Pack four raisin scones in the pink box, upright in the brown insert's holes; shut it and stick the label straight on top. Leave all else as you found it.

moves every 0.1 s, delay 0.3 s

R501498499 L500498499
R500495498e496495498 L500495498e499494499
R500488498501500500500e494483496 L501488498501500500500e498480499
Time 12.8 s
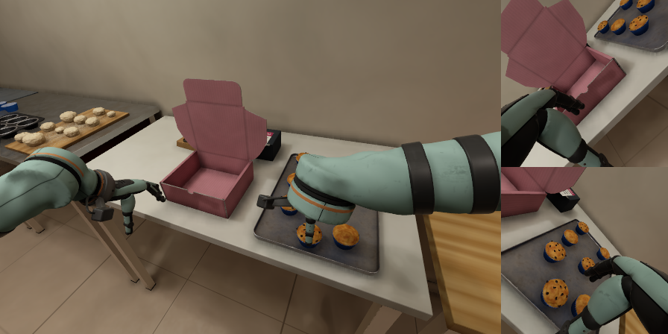C537 R526594328500600500539500592081t513490603i518589604m503590605e581527275 L435595340500600500461500408081t513510603i518411604m503411605e371568271 E523528

R500480497e491473492 L501480497e498468497
R500474497e490467491 L500474497e498463498
R500471497e490466491 L499471497e498461499
R501474499e491470492 L500473498e499463500
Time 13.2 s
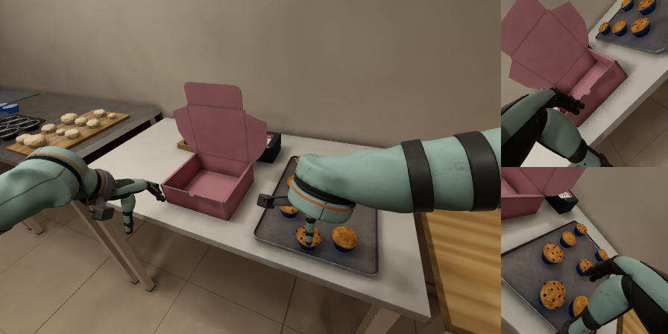C536 R526593329500600500539500592081t513490603i518589604m503590605e580526275 L436595341500600501461501408081t513510603i518411604m503411605e371567272 E523528

R501476500e492473493 L501476500e500466500
R501480500e493478495 L501480501e500470500
R501483499e494480496 L501482499e500474500
R501482499e493478496 L501480499e500472500
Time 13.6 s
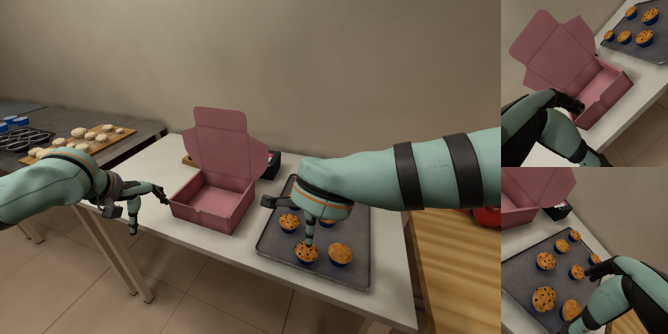C533 R529593336500600501539499592081t513490603i518589604m503590605e579523277 L439595347500600501461501408081t513510603i518411604m503411605e373563278 E523528

R501484499e492479497 L501483499500500500500e500470500
R501490499e493485499 L501490498e501477501
R501497499e495494500
hold
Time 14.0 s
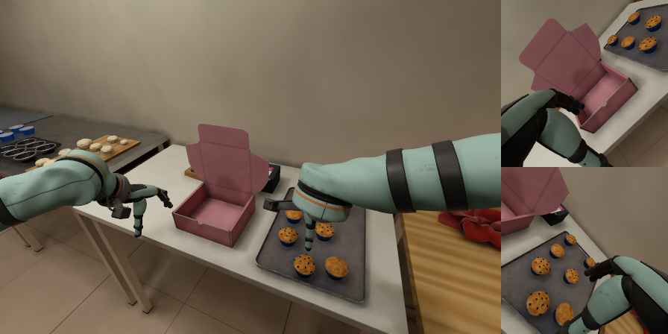C532 R531595340500600500539500592081t513490603i518589604m503590605e578522278 L441597352500600500461501408081t513510603i518411604m503411605e375560282 E523528

R501499499499500500500 L501499500
L501497500500500500500
L500497498
hold
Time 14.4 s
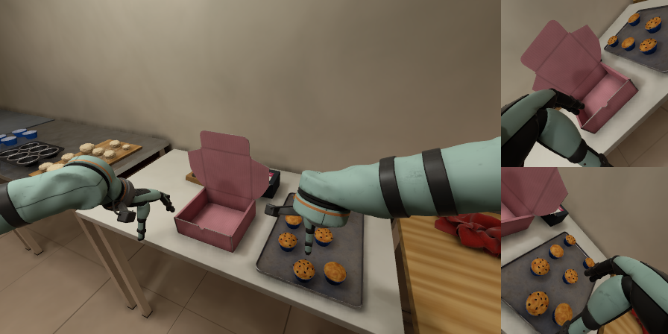C531 R532598342500600500539500592081t513490603i518589604m503590605e577521279 L441599353500600500461500408081t513510603i518411604m503411605e376557284 E523528

hold
Ri501500500m501500500
Ri502500500m502500500
hold
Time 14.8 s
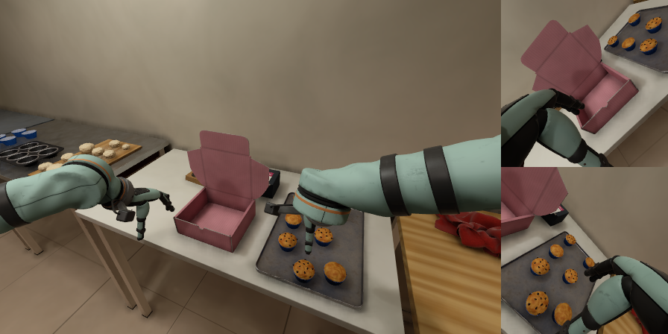C531 R532597341500600500539500592081t513490603i518589604m503590605e577521279 L441599353500600500461500408081t513510603i518411604m503411605e376557283 E523528

hold
hold
hold
hold
E493507
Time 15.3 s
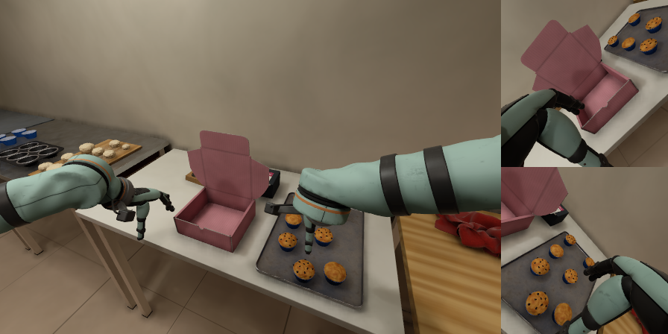C531 R532597341500600500539500592081t513490603i520589604m505590605e577521279 L441599353500600500461500408081t513510603i518411604m503411605e376557283 E523528

E471528
E442556
E421576
E420577
E441557
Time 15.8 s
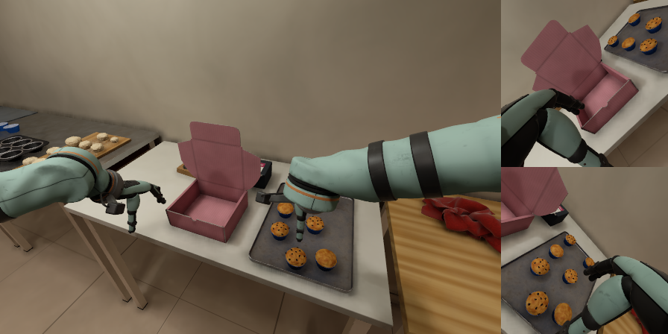C535 R524596343500600500533500594081t513490603i520589604m505590605e574520284 L433598349500600500467500406081t513510603i518411604m503411605e373556275 E519531

hold
hold
hold
hold
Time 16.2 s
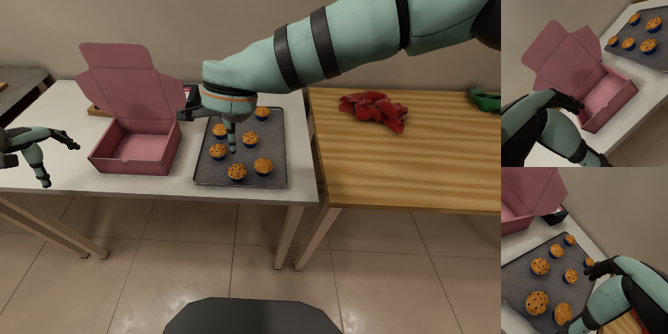C552 R489591347500600500502500600081t513490603i520589604m505590605e554515306 L401593325500600500498500400081t513510603i518411604m503411605e366551236 E501549

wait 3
R501499499500500501500
R499501496497502504500
R497504491493505508500e503501501
R495506486489509513500e504501501
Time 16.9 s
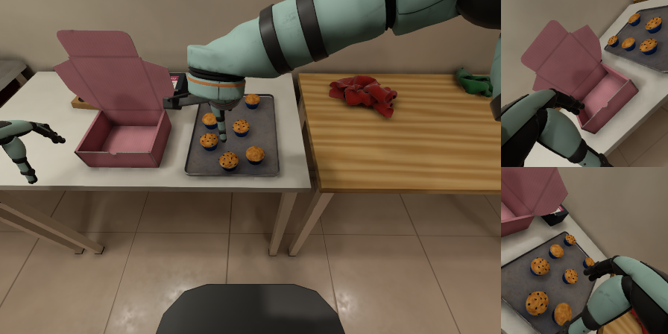C554 R486591347500600500500500600081t513490603i520589604m505590605e553514308 L398593323500600500500500400081t513510603i518411604m503411605e366551233 E500550

R492506481485513518500e508503502
R489506477481517523500e512506503
R486503474476523527500e514508504
R483498473470528530500e516509504
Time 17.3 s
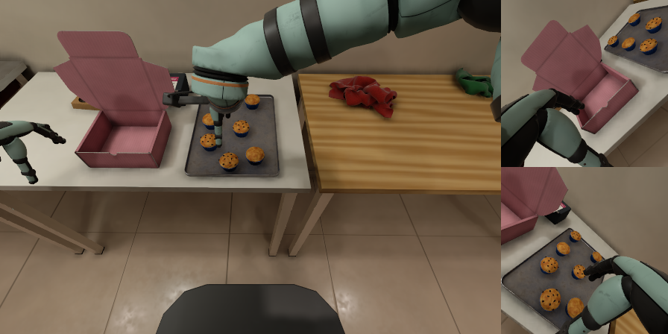C554 R484593344488599490507511599081t513490603i520589604m505590605e554515308 L398593323500600500500500400081t513510603i518411604m503411605e366551233 E500550

R481491474465533532500e518510504
R480483478461539533500e520509503
R482476485456544534500e520509502
R486471495450548535500e524513502
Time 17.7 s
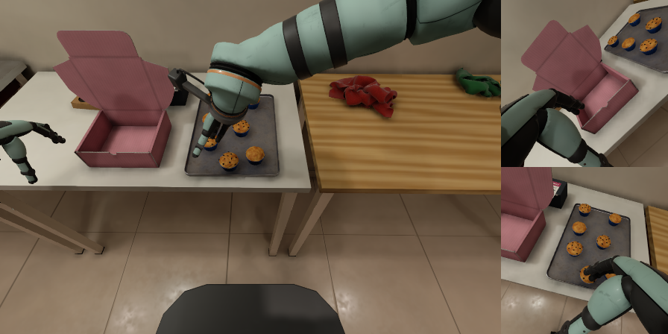C554 R476594332444577469526552581081t513490603i520589604m505590605e560518310 L398593323500600500500500400081t513510603i518411604m503411605e366551233 E500550

R493467507445551534500e525516502
R502468519441553533500e527514500
R512473529439554533500
R523481535437555533500
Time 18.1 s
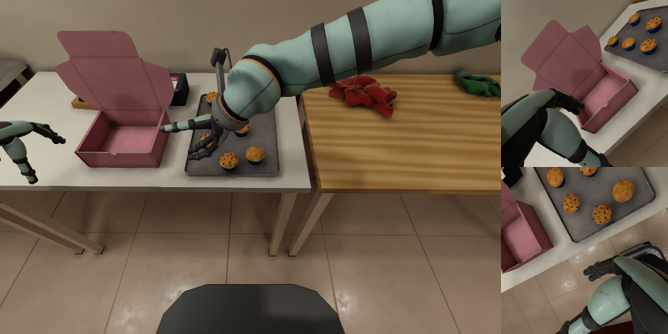C554 R466583327402519491518598510081t513490603i520589604m505590605e569521311 L398593323500600500500500400081t513510603i518411604m503411605e366551233 E500550

R534492538436555533500
R544503537437554533500e526517495
R551513532441554532500e524511494 Le500498500
R555521524445553531500e521510493
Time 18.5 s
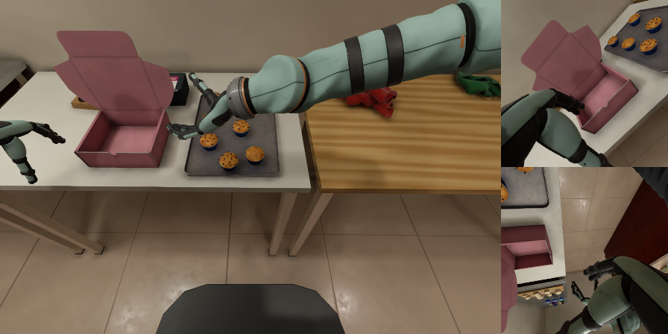C554 R471572341425501566447560440081t513490603i520589604m505590605e581527310 L398593323500600500500500400081t513510603i518411604m503411605e366551232 E500550

R557528515450552529500e521511493
R557531505455551525500e518510493
R554533496460548522500e518508492
R550529490466545518500
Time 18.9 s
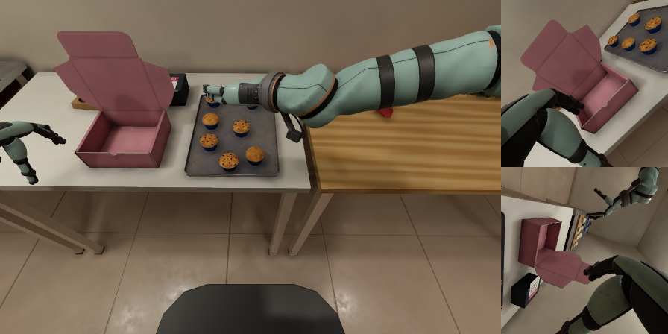C554 R494580357481554582403479492081t513490603i520589604m505590605e592533307 L398593323500600500500500400081t513510603i518411604m503411605e365551233 E500550

R546526486471542514500
R540523482476537510500
R533518481481531507500e508505495
R527514482485525505500e508505495
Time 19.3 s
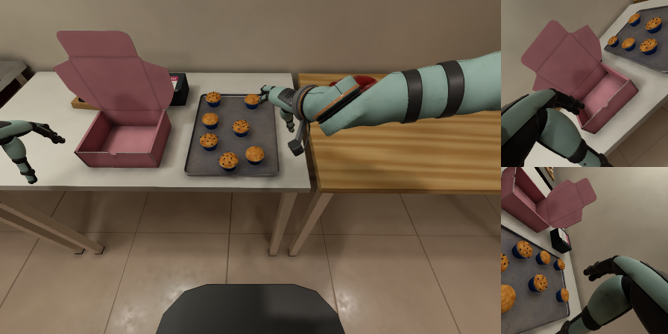C554 R518595355502592539439470574081t513490603i520589604m505590605e600536303 L398593323500600500500500400081t513510603i518411604m503411605e365551232 E500550

R521510485489519503500e506503496
R514506489492514501500e504502498
R508503493496508500500e500501500
hold
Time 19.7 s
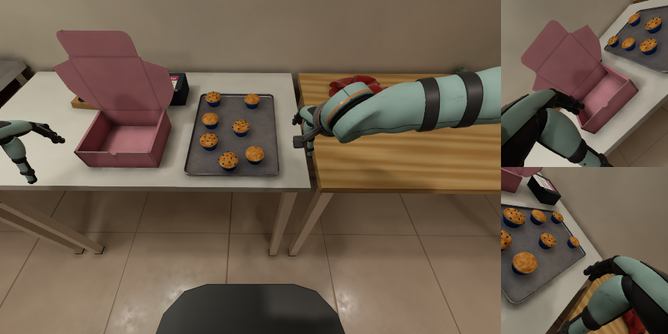C554 R533604347501600508486492599081t513490603i520589604m505590605e605538300 L398593323500600500500500400081t513510603i518411604m503411605e365551233 E500550

R501499499500500500500
hold
hold
hold
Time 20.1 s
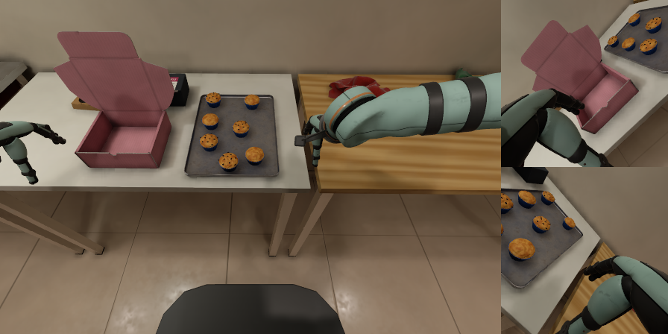C554 R537607344500600500499500600081t513490603i520589604m505590605e606539300 L398593323500600500500500400081t513510603i518411604m503411605e365551233 E500550

hold
R501498498
R501497498
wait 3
B501502499
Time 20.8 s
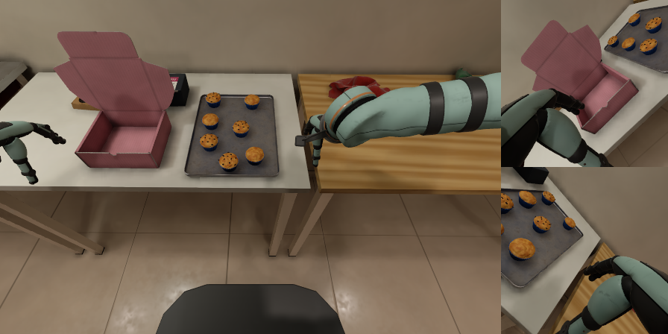C554 R537606344500600500499500600081t513490603i520589604m505590605e606539299 L398593323500600500500500400081t513510603i518411604m503411605e365551233 E500550

B503508498
B505516495
B508524492
B512532490
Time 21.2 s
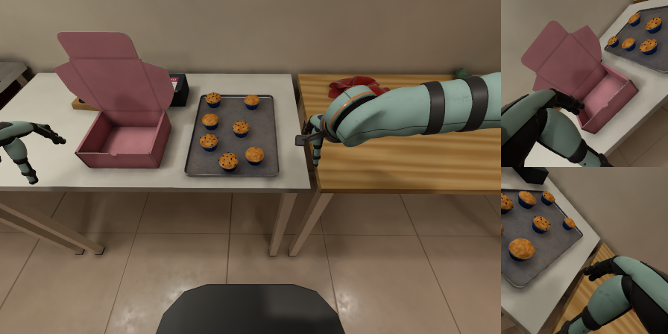C554 R537606344500600500499500600081t513490603i520589604m505590605e606539300 L398593323500600500500500400081t513510603i518411604m503411605e365551233 E500550

B515540488
B517546486
B518551484
B520555483
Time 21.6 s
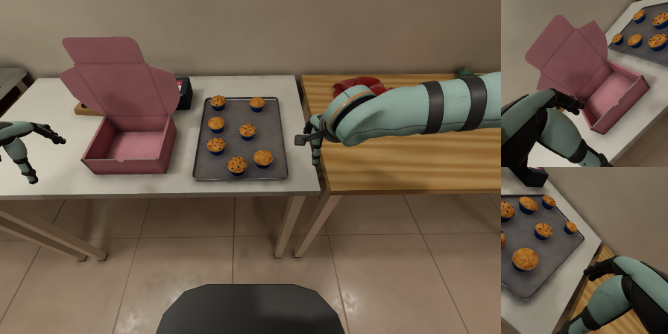C554 R537606344500600500499500600081t513490603i520589604m505590605e607539300 L397593323500600500500500400081t513510603i518411604m503411605e366551232 E500550

B522559482
B523562480
B523564480
B524564480
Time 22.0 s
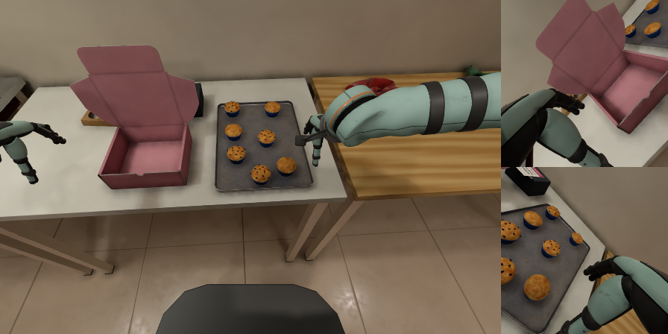C554 R537606344500600500499500600081t513490603i520589604m505590605e609539299 L398593323500600500500500400081t513510603i518411604m503411605e368550231 E500550

B524563480
B522561481
B521558482
B520554483
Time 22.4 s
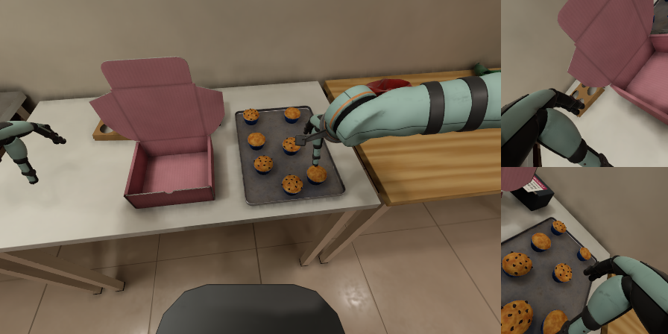C554 R538606344500600500499500600081t513490603i520589604m505590605e610539299 L398593323500600500500500400081t513510603i518411604m503411605e369550231 E500550

B518549485
B516543487
B513536488
B511529490
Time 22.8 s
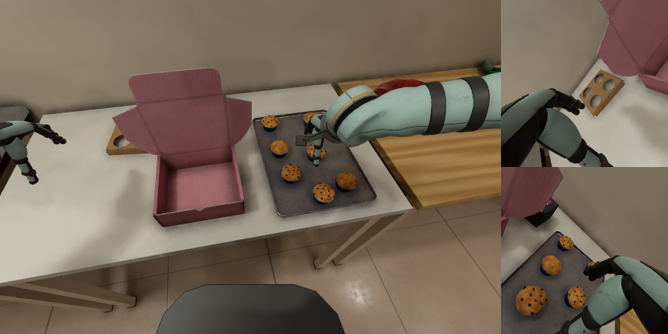C554 R538606343500600500499500600081t513490603i520589604m505590605e610539299 L398593323500600500500500400081t513510603i518411604m503411605e369550231 E500550

B508522493
B505513496
B502505499
hold
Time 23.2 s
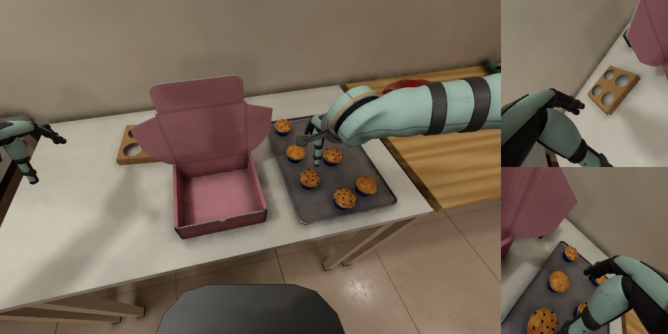C554 R538606343501600500499500600081t513490603i520589604m505590605e609539298 L399593323500600500500500400081t513510603i518411604m503411605e368550232 E500550

hold
hold
hold
hold
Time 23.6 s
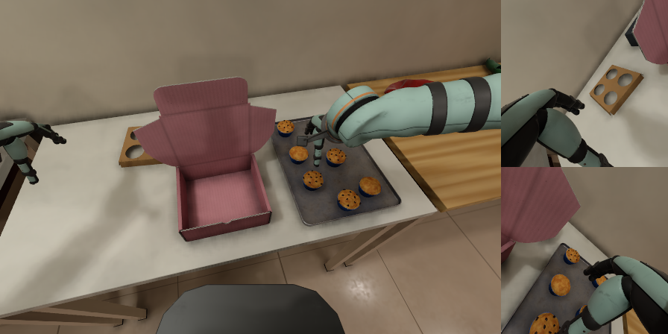C554 R538606343500600500499500600081t513490603i520589604m505590605e607539299 L399593323500600500500500400081t513510603i518411604m503411605e366550233 E500550

L502503505500502500500t500495501i500505501m500505500
L506506511500505500500
L509509517500507500500i500505501m500505500
L509512521500508500500t500495500i500504500m500505500e504481527
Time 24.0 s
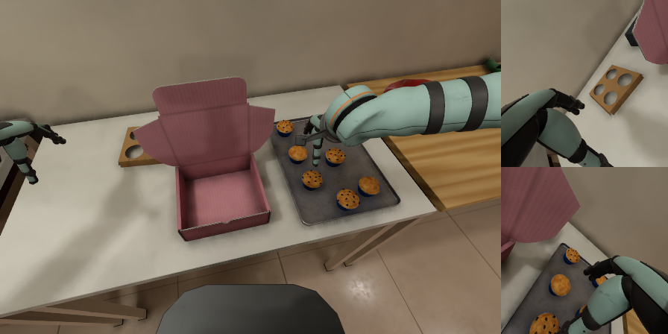C554 R537606344500600500499500600081t513490603i520589604m505590605e606539299 L398593323500600500500500400081t513510603i518411604m503411605e366551233 E500550

L507513523501508500500t500493501i500504501m500502500e500511524
Re500501499 L508517529501510500500t500498500i500501500m500501500e499547529
L512522536500514500500t500492501i500505501m500503500
L515524539500515500500t501480500i500513501m500508500
